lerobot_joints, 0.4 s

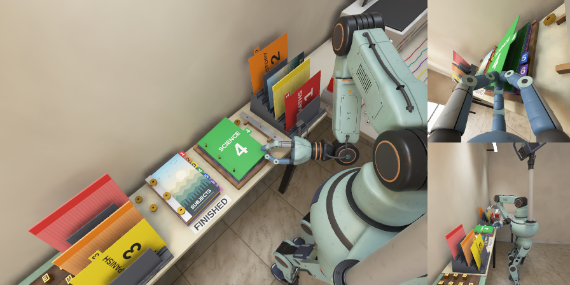R joints 43 78 137 99 93 -45, 318 14 60, 78 62 -11, -1 -17 -99, 0, tips 0 -7 145, 5 3 146, -5 3 145. Torso joints 316. Base. Camera 59 434 803, 45 -35 -82, -68 -73 -6
{"j1.pos": 42.7, "j2.pos": 78.1, "j3.pos": 136.8, "j4.pos": 99.1, "j5.pos": 92.9, "j6.pos": -44.7, "grip.pos": 0, "thumb_x.pos": 0.0, "thumb_y.pos": -7.4, "thumb_z.pos": 145.4, "index_x.pos": 4.6, "index_y.pos": 3.2, "index_z.pos": 145.5, "middle_x.pos": -4.8, "middle_y.pos": 3.2, "middle_z.pos": 145.2, "t1.pos": 316.4, "forward.pos": 0.0, "left.pos": 0.0, "turn_left.pos": 0.0}

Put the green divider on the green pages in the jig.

{"j1.pos": 42.7, "j2.pos": 78.2, "j3.pos": 136.7, "j4.pos": 99.1, "j5.pos": 92.9, "j6.pos": -44.7, "grip.pos": 4, "thumb_x.pos": 0.0, "thumb_y.pos": 1.1, "thumb_z.pos": 140.4, "index_x.pos": -5.9, "index_y.pos": -2.8, "index_z.pos": 138.0, "middle_x.pos": 5.7, "middle_y.pos": -2.8, "middle_z.pos": 137.7, "t1.pos": 316.5, "forward.pos": 0.1, "left.pos": 0.0, "turn_left.pos": 0.0}
